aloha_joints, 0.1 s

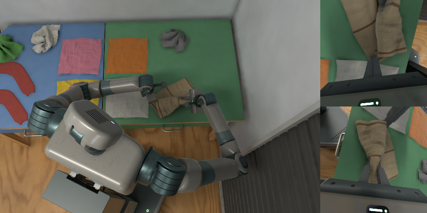R joints 31 39 -53 99 63 -64 -83, 554 -146 848, 13 47 -87, 80 48 37, 22. L joints 31 16 -58 103 34 -98 15, 490 27 837, 7 -8 -99, -74 -68 0, 0. Torso joints 876. Base. Camera -28 -256 2357, 31 14 -94, 43 -91 1
[0.535, 0.286, -1.020, 1.798, 0.589, -1.715, 0.258, 0.00, 0.543, 0.685, -0.931, 1.734, 1.097, -1.114, -1.444, 0.18, 0.876, 0.000, 0.000, 0.000]

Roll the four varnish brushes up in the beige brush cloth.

[0.532, 0.287, -1.023, 1.787, 0.584, -1.702, 0.251, 0.04, 0.543, 0.683, -0.931, 1.731, 1.097, -1.114, -1.445, 0.14, 0.876, 0.000, 0.000, 0.000]
